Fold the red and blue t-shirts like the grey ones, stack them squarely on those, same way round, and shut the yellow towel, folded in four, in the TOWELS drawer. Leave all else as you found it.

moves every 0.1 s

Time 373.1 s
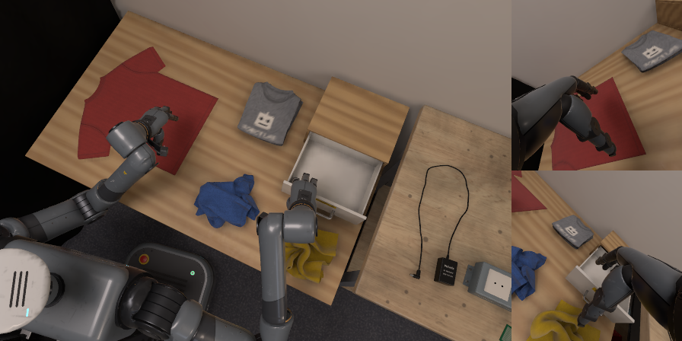C573 R533748307501600500525500597096t517487622i529606624m506607625r482607621e512745207 L436751359500600501474501403096t517513622i529394623m506393625r482393621e377769305

Lr500501500
R492500503t500506502i499494501m500494500r501494500 L495500500t500495502i499506501m500506500r501506500e495501503
R481500508500501500500t500511502i499489501m500488500r501488500 L486500501500499500500t500489502i499511501m500512500r501512500e490503503
R473500512t500512501i499488501m500488500r501488500 L480500502500498500500i499512501m500512500r501512500e494506496
R470500513t500512500i499488500m500488500r501489500 L478501502500497500500t500489500i499512500m500512500r501512500e501507487
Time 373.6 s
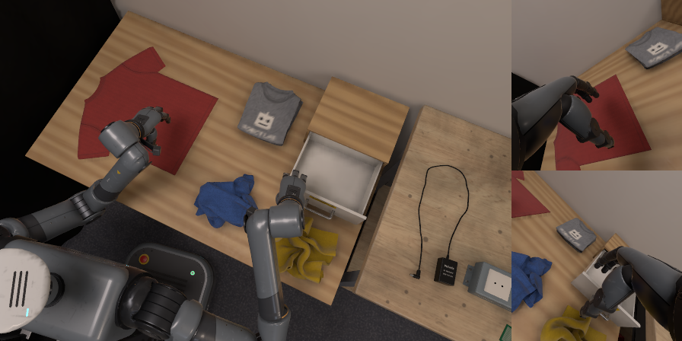C573 R524748310501600500526500597079t517499624i528594625m506595625r483595621e513745208 L430751360500600501476501403080t517502624i528406625m506405625r483406621e374771305

R470501513500501500500t500510500i499488500m500488500r501488500 L478501501500497500500t500490500i499512500m500512500r501512500e504508484
R470502513t500511500i499489500m500488500r501488500 L483501501500498500500t500490500i499511500m500512500r501512500e502506488
R477501510t500512500i499489500m500488500r501488500 L491501501t500489500i499511500m500512500r501512500e501502495
R489500505t500511500i499488500m500488500r501488500 Lt500490500i499512500m500512500r501512500
Rt500510500i500495500m500495500r500495500 L499500500t500491500i500505500m500505500r500505500
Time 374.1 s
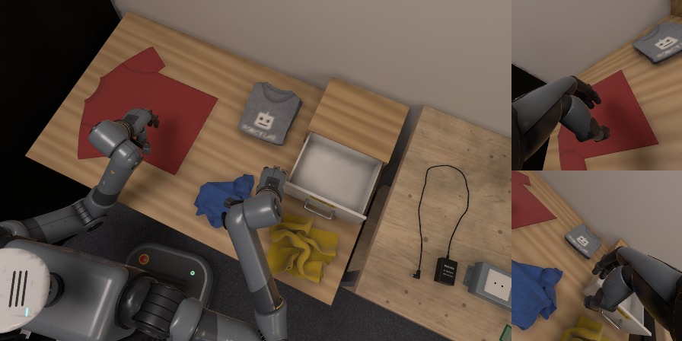C573 R513749315501600500527500596043t517516624i526575625m506576625r485576621e516741211 L424752360500600501479501402045t517486624i526425625m506424625r485425621e375773300

Rt500503500i500495500m500495500r500495500 Lt500491500i500505500m500505500r500505500
Rt500503500m500497500 Lt500498499i500504499
R500500500500501500500t500500499m500499500 Lt500490498i499510498m500506499
R498502504m500499500 L498501501t500498500i500501500m500502500
R496506513500499500500t500503500i500498500m500499500 L494505502502499500500t500493499i500502500m500502499e487504504
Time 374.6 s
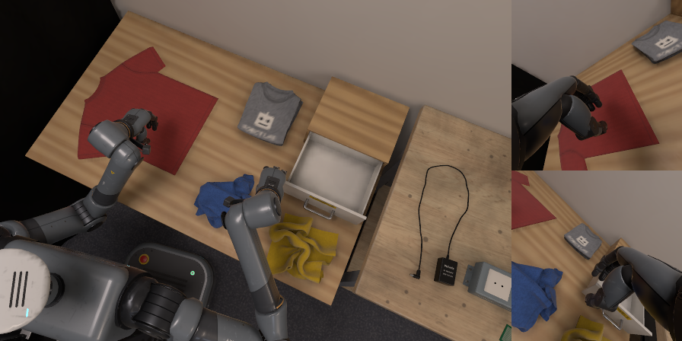C573 R513749316501600500528500596037t517519623i526572625m506573625r485573621e516741211 L423752360500600501479501402030t517477623i526431624m506429624r485428621e375773300

R493510521t500510499i500494499m500496499 L491509504503499500500t500502501i500496501m500499501e476507506
R490512525500499500500t500502501i500501500m500499500 L488512505503499499500m500499500e472508505
R489512526t500499500i500502500 L486512504503499499500e471508504
R488512526501499500500 L485512504503499499500e469507503
R485513526501498501500 L484513505504499499500e466506502
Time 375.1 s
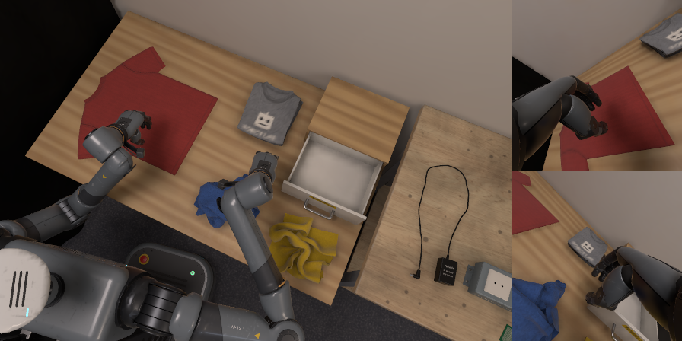C573 R507756330500600500525500597033t517522623i526572625m506572625r485573621e521735221 L416758363501600508481508402033t517478624i526429625m506428624r485428621e360777303

R481514526 L482514505504499499500e464506500
R476514524501499500500 L479514506504499499500e465505497
R470514520 L476514506502497499500e472505492
R464514517501501500500 L473513505500496500500
R460513515500502501500 L469512504499496500500e485508482
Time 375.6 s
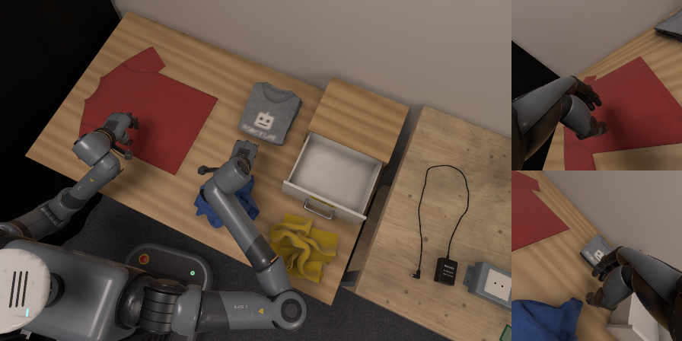C573 R491764341500600500526500597034t517522623i526572625m506572625r485573621e523735235 L403766366502599512486512402033t517479624i526429625m506428624r485428621e343780300

R455512514500502501500 L465512502498495500500e487509479
R451511512501503500500 L461513500497494500500
R449510511501503500500 L459511498497495501500
R450511509500503500500 L459511496497495501500
R452512508500503500500 L461512495497494501500
